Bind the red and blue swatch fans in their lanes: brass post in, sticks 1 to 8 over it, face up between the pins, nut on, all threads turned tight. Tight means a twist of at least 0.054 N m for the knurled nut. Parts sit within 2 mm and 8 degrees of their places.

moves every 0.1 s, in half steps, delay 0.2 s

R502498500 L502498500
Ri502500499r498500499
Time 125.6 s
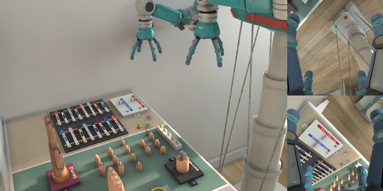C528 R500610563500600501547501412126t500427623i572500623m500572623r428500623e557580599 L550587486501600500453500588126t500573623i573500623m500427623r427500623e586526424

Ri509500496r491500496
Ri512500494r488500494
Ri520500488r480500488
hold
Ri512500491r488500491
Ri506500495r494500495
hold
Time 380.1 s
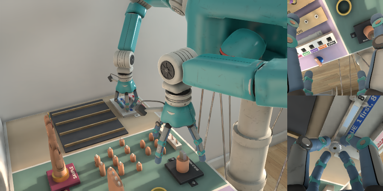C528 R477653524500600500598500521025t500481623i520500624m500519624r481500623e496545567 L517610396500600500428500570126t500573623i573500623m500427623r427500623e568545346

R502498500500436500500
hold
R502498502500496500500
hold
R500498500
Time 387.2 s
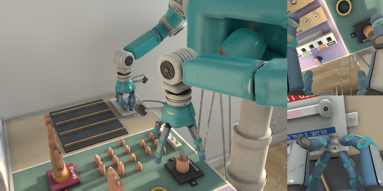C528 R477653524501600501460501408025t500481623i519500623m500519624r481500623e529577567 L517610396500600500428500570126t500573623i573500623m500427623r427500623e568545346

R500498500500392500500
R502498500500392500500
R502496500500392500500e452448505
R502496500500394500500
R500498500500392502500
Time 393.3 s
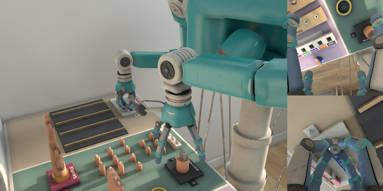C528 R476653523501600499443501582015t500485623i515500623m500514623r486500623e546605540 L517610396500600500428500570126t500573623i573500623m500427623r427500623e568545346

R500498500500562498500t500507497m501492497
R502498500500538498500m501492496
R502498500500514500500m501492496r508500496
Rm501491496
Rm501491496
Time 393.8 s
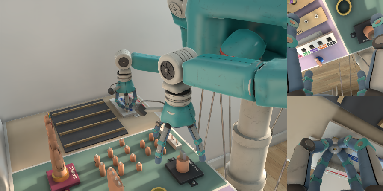C528 R476653523501600499486501599015t500485623i515500622m500514623r486500623e547610529 L517610396500600500428500570126t500573623i573500623m500427623r427500623e568545346

Rt500505498i495500498m501493497r506500498
Rt500502499i498500499m500498499r502500499
Rt500499500i501500500m500501500r499500500
Rt500498500i502500500m500502500r498500500
Rt500497500i503500500m500503500r497500500
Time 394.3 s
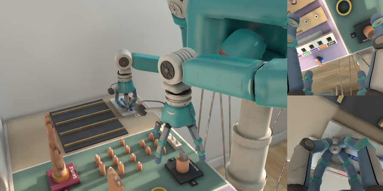C528 R476653523501600499487501599016t500485623i515500623m500515623r485500623e547610529 L517610396500600500428500570126t500573623i573500623m500427623r427500623e568545346

Rt500497500i503500500m500503500r497500500
Rt500497500r497500500
Ri501500500m500502500
hold
hold
R500482500500494500500t500497500i504500501m500504500r496500500
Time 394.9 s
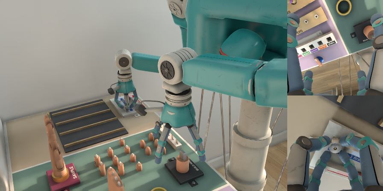C528 R476653523501600499487501599025t500480624i519500623m500519623r481500623e547610529 L517610396500600500428500570126t500573623i573500623m500427623r427500623e568545346

R500466500500486500500t500488500i512500501m500512500r488500500
R502464500502476500500t500480500i520500500m500520500r480500500
R504468501502466500500t500475500i526500500m500526500r474500500e495478544
R504470499500462502500t500481500i521500500m500521500r479500500e494462568
R506472499498462500500t500489499e493452578
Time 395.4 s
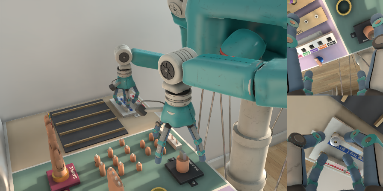C528 R477647523501600500473500596052t500466624i531500624m500532624r468500624e546609532 L517610396500600500428500570126t500573623i573500623m500427623r427500623e568545346

R509472498500462500500e489446575
R511472496500462500500i503500499e492452562
R513474496500462500500t500499500
R515474497500462500500
R515474497500462500500
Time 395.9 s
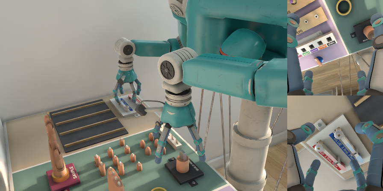C528 R479640523501600500441500581084t500451623i549500623m500548623r452500624e544597550 L517610396500600500428500570126t500573623i573500623m500427623r427500623e568545346

R515474497500462500500
R513474496500462500500
R513476496500462500500
R513476496500464500500
R513478496500468500500
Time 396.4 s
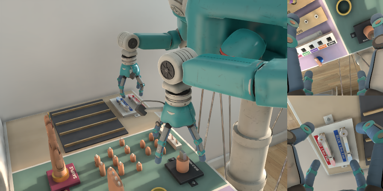C528 R482634521500600501416500555085t500451623i549500623m500549623r451500624e544590557 L517610396500600500428500570126t500573623i573500623m500427623r427500623e568545346

R509486498500482500500
R504494501500494500500
hold
hold
hold
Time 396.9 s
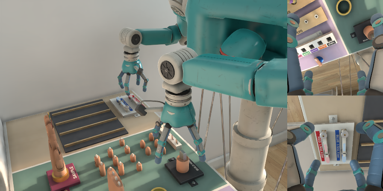C528 R485630521500600501407500538085t500451623i549500623m500549623r451500624e544585561 L517610396500600500428500570126t500573623i573500623m500427623r427500623e568545346

hold
hold
hold
hold
hold
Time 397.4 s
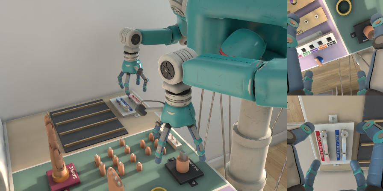C528 R485630521500600501407500538085t500451623i549500623m500549623r451500624e544585561 L517610396500600500428500570126t500573623i573500623m500427623r427500623e568545346

hold
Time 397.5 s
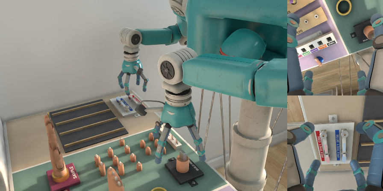C528 R485630521500600501407500538085t500451623i549500623m500549623r451500624e544585561 L517610396500600500428500570126t500573623i573500623m500427623r427500623e568545346

R500498500
done
